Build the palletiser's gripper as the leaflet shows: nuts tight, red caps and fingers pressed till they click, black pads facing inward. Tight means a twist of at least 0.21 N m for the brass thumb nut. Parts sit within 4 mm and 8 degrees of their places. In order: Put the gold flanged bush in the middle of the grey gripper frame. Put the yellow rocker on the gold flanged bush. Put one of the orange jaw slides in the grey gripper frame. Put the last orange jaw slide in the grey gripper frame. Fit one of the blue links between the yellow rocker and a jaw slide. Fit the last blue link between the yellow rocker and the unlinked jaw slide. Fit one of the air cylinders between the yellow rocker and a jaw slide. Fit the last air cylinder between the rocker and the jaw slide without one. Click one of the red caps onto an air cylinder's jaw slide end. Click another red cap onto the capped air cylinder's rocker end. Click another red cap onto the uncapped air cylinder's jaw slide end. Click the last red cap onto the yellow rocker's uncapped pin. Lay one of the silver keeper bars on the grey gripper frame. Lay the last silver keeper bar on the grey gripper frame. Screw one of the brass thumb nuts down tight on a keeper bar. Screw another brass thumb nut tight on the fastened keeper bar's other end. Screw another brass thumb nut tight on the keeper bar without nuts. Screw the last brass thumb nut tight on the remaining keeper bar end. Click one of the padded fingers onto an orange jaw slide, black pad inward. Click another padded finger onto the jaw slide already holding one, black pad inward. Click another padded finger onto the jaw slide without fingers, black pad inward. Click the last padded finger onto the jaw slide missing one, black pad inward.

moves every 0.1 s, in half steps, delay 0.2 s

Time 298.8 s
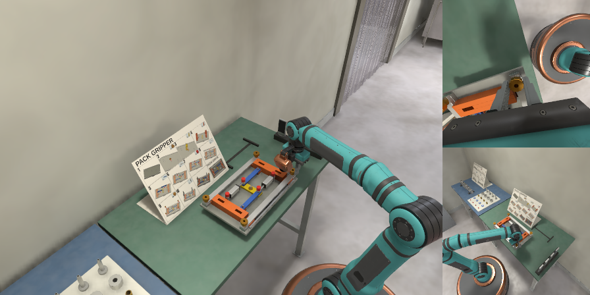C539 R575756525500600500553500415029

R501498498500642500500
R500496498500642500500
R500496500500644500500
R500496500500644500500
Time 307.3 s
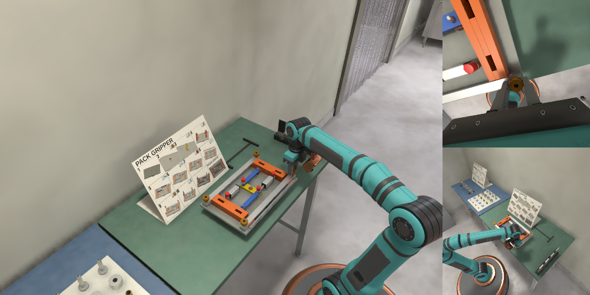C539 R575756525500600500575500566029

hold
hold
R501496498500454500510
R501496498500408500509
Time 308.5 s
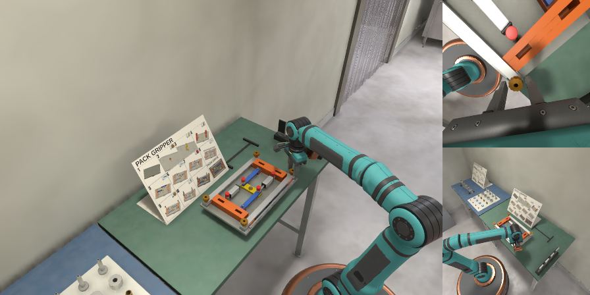C539 R575756525500600500447500585038

R501498499500358500500
R502498499500358500500
R501498497501358502500
R502498498500358502500
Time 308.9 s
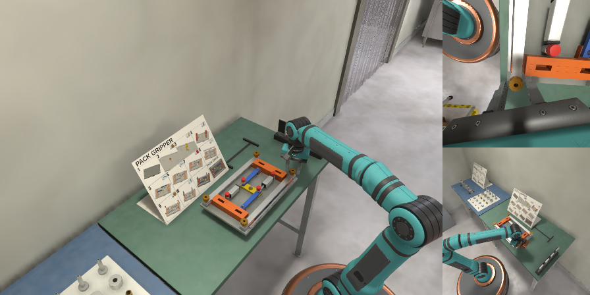C539 R575756525500600500402500519038

R502498498500356502500
R502498499500356500500
R501498498500356500500
R501498498500358500500
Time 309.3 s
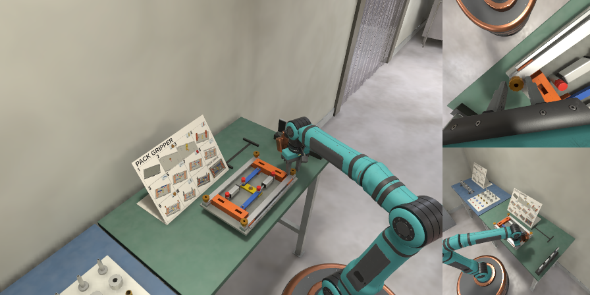C539 R575756525500600500420500440038

R502498499500358500500
R502500499500358500500
R502500499500356500500
R500498498500356500500
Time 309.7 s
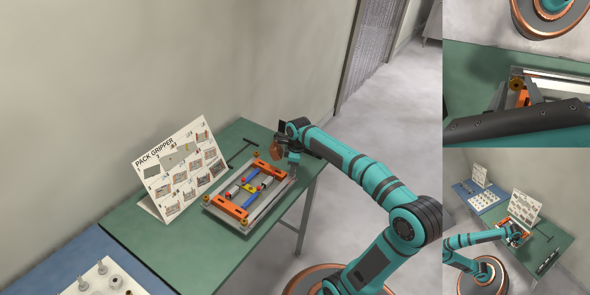C539 R575756525500600500491500400038

R500498498500358500500
R501498498500358500500
R501498498500358500500
R501498499499356499500
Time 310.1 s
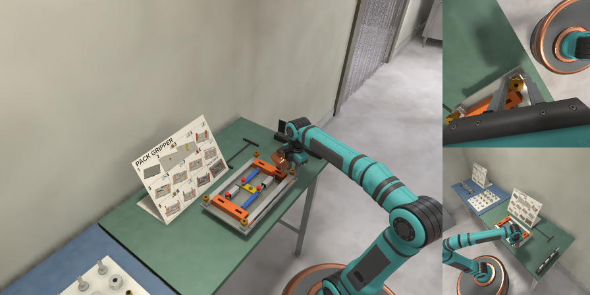C539 R575756525500600501567500426038

R502498499499356498500
R502498499500372500485
R502498500500450500500
R502498498500540500500
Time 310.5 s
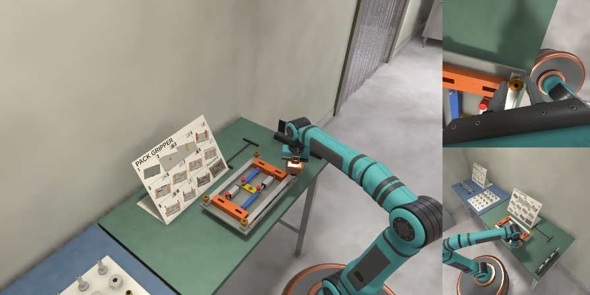C539 R575756525500600500600500499034

R502498498500608500500
R502498498500636500500
R502498498500642500492
R501498497500644500500
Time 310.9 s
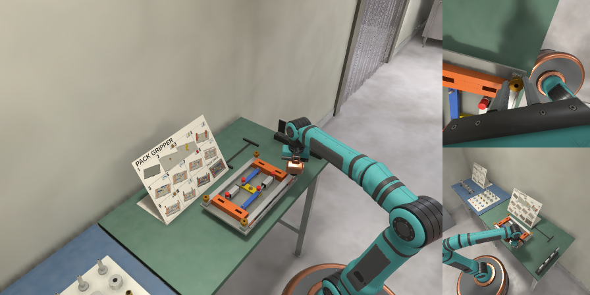C539 R575756525500600500593500462029

R502498499500642500500
R501498499500644500500
R501498498500644500500
R501498498500644500500
